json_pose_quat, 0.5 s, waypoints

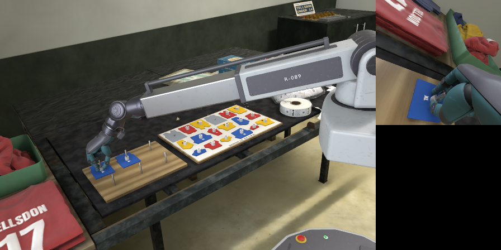R 864 263 30, 0 0 -100, 76 65 0, 8, tips 15 37 121, 24 61 123, 6 58 123, -8 29 71, -17 31 63. Base. Camera 84 985 662, 43 -79 -44, -89 -45 -8
{"arm": {"position": [0.864, 0.263, 0.030], "rotation": [0.001, -0.419, -0.908, 0.001], "gripper": 0.008, "thumb": [0.015, 0.037, 0.121], "index": [0.024, 0.061, 0.123], "middle": [0.006, 0.058, 0.123], "ring": [-0.008, 0.029, 0.071], "little": [-0.017, 0.031, 0.063]}, "base": [0.000, 0.000, 0.000]}

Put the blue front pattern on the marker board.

{"arm": {"position": [0.865, 0.263, 0.063], "gripper": 0.000, "thumb": [0.015, 0.040, 0.120], "index": [0.023, 0.060, 0.122], "middle": [0.006, 0.056, 0.121], "ring": [-0.008, 0.029, 0.069], "little": [-0.017, 0.031, 0.064]}}
